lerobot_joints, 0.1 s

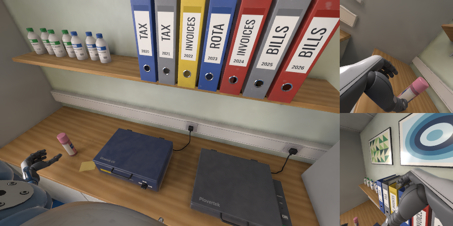R joints 84 17 -25 106 -100 83 -124, 602 69 964, -12 74 -67, 80 46 37, 136, tips 21 -15 175, 30 148 177, 6 149 178, -18 150 173, -40 147 146. L joints 44 86 -130 86 -36 -73 -104, 333 934 145, 93 20 -32, 21 -98 0, 93, tips 21 -10 177, 30 -124 178, 6 -124 178, -18 -124 173, -39 -127 155. Torso joints 699. Head 24 39. Camera 136 41 923, 71 31 -63, 41 -91 0
{"right_j1.pos": 84.1, "right_j2.pos": 17.5, "right_j3.pos": -24.7, "right_j4.pos": 105.9, "right_j5.pos": -100.5, "right_j6.pos": 83.1, "right_j7.pos": -123.7, "right_grip.pos": 100, "right_thumb_x.pos": 21.2, "right_thumb_y.pos": -15.5, "right_thumb_z.pos": 175.3, "right_index_x.pos": 29.9, "right_index_y.pos": 148.4, "right_index_z.pos": 177.0, "right_middle_x.pos": 5.6, "right_middle_y.pos": 149.1, "right_middle_z.pos": 178.0, "right_ring_x.pos": -17.8, "right_ring_y.pos": 149.7, "right_ring_z.pos": 172.7, "right_little_x.pos": -39.9, "right_little_y.pos": 147.0, "right_little_z.pos": 145.9, "left_j1.pos": 43.5, "left_j2.pos": 85.9, "left_j3.pos": -130.4, "left_j4.pos": 86.1, "left_j5.pos": -36.3, "left_j6.pos": -73.0, "left_j7.pos": -103.7, "left_grip.pos": 68, "left_thumb_x.pos": 21.5, "left_thumb_y.pos": -9.7, "left_thumb_z.pos": 176.6, "left_index_x.pos": 29.7, "left_index_y.pos": -123.6, "left_index_z.pos": 178.3, "left_middle_x.pos": 5.8, "left_middle_y.pos": -123.9, "left_middle_z.pos": 177.9, "left_ring_x.pos": -17.7, "left_ring_y.pos": -124.3, "left_ring_z.pos": 172.6, "left_little_x.pos": -39.0, "left_little_y.pos": -126.9, "left_little_z.pos": 155.0, "t1.pos": 698.7, "pan.pos": 24.0, "tilt.pos": 39.0}

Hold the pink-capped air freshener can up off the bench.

{"right_j1.pos": 84.0, "right_j2.pos": 17.5, "right_j3.pos": -24.7, "right_j4.pos": 105.9, "right_j5.pos": -100.5, "right_j6.pos": 83.1, "right_j7.pos": -123.7, "right_grip.pos": 100, "right_thumb_x.pos": 21.2, "right_thumb_y.pos": -15.5, "right_thumb_z.pos": 175.3, "right_index_x.pos": 29.9, "right_index_y.pos": 148.4, "right_index_z.pos": 177.0, "right_middle_x.pos": 5.6, "right_middle_y.pos": 149.1, "right_middle_z.pos": 178.0, "right_ring_x.pos": -17.8, "right_ring_y.pos": 149.7, "right_ring_z.pos": 172.7, "right_little_x.pos": -39.9, "right_little_y.pos": 147.0, "right_little_z.pos": 145.9, "left_j1.pos": 41.7, "left_j2.pos": 84.5, "left_j3.pos": -128.8, "left_j4.pos": 85.3, "left_j5.pos": -34.4, "left_j6.pos": -73.9, "left_j7.pos": -103.5, "left_grip.pos": 68, "left_thumb_x.pos": 21.6, "left_thumb_y.pos": -9.1, "left_thumb_z.pos": 176.6, "left_index_x.pos": 29.7, "left_index_y.pos": -123.7, "left_index_z.pos": 178.3, "left_middle_x.pos": 5.8, "left_middle_y.pos": -124.0, "left_middle_z.pos": 177.9, "left_ring_x.pos": -17.7, "left_ring_y.pos": -124.2, "left_ring_z.pos": 172.6, "left_little_x.pos": -39.1, "left_little_y.pos": -127.6, "left_little_z.pos": 154.7, "t1.pos": 698.9, "pan.pos": 24.0, "tilt.pos": 39.0}
